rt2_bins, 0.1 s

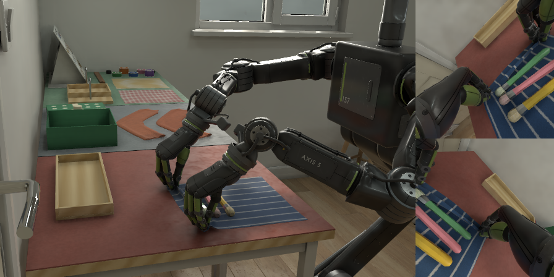R 616 19 16, -2 -1 -100, 99 17 -2, 0, tips 15 43 126, 22 54 127, 3 52 126, -12 47 122, -27 49 109. L 602 215 15, 1 -1 -100, -98 18 -1, 0, tips 14 -39 125, 22 -51 126, 4 -52 126, -12 -47 122, -28 -49 109. Base. Camera 874 1030 476, -31 -90 -31, -95 31 4

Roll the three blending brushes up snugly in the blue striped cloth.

0 128 128 128 128 128 128 255 128 128 128 128 128 128 128 128 128 128 128 128 128 128 128 128 128 128 128 128 128 255 128 128 128 128 128 128 128 128 128 128 128 128 128 128 128 128 128 128
